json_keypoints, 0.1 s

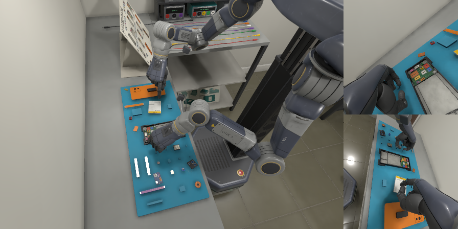R 421 -149 883, -11 -17 -98, 53 82 -20, 0, tips 33 78 94, 29 110 121, 5 40 64, -10 37 59, -22 38 55. L 481 123 835, 5 -1 -100, -100 -3 -5, 4, tips 17 -33 106, 18 -61 108, 7 -44 73, -10 -40 66, -22 -40 59. Base. Camera 553 447 1518, -18 -55 -82, -97 24 5
{"right": {"points": [433.7, -129.1, 1000.8, 415.5, -157.3, 885.2, 426.1, -140.8, 881.2], "thumb": [32.9, 77.8, 94.4], "index": [29.0, 110.0, 121.5], "middle": [5.3, 40.4, 63.9], "ring": [-9.6, 37.4, 58.9], "little": [-21.9, 37.6, 54.6]}, "left": {"points": [475.6, 123.4, 954.8, 468.9, 122.2, 834.4, 493.3, 122.8, 835.5], "thumb": [17.5, -33.0, 106.4], "index": [18.1, -61.0, 107.9], "middle": [6.6, -43.9, 72.6], "ring": [-9.5, -40.1, 65.7], "little": [-21.6, -39.5, 59.1]}, "base": [0.0, 0.0, 0.000]}

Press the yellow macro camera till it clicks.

{"right": {"points": [459.8, -84.8, 994.3, 442.5, -112.5, 878.4, 452.9, -95.8, 874.6], "thumb": [33.0, 77.7, 94.8], "index": [29.0, 109.4, 121.4], "middle": [5.0, 39.5, 63.8], "ring": [-9.6, 37.5, 58.7], "little": [-22.2, 37.4, 55.3]}, "left": {"points": [456.2, 165.4, 954.7, 447.2, 164.5, 834.5, 471.6, 165.7, 835.1], "thumb": [17.6, -32.8, 106.8], "index": [17.8, -60.2, 107.9], "middle": [6.6, -44.0, 73.8], "ring": [-9.6, -40.4, 65.3], "little": [-21.6, -39.0, 59.3]}}
